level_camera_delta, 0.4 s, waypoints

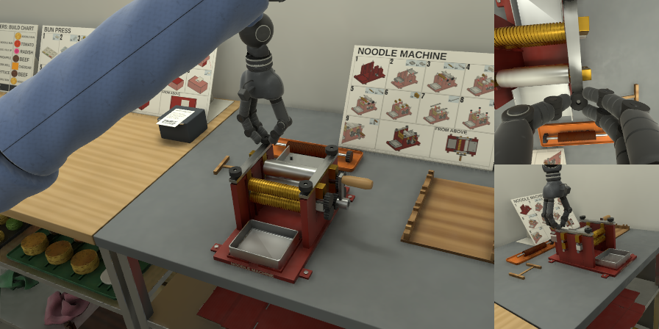R -14 577 1068, 0 100 1, -80 0 60, 16, tips 0 -20 175, 15 18 176, -15 20 177. Base. Camera 760, -6 52 85, 99 11 0

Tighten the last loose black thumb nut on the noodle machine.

R497500500499591501485t500517493i500490497m500486495
